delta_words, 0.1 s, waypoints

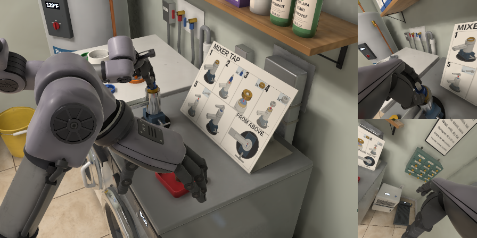R -33 419 403, 0 100 0, 99 0 15, 96, tips 15 -12 123, 26 105 124, 5 106 125, -16 106 122, -40 102 103. L -102 639 1104, 33 94 5, 5 4 -100, 21, tips 15 -28 124, 22 -65 125, 5 -63 125, -12 -43 56, -28 -40 50. Base. Camera 822, 0 59 81, 100 1 0

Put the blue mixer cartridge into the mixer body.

R down 1 L left 20 up 26 away 1 tipright 1 open 10t500506500i501494500m500492500r500501503l500500502 B500500500
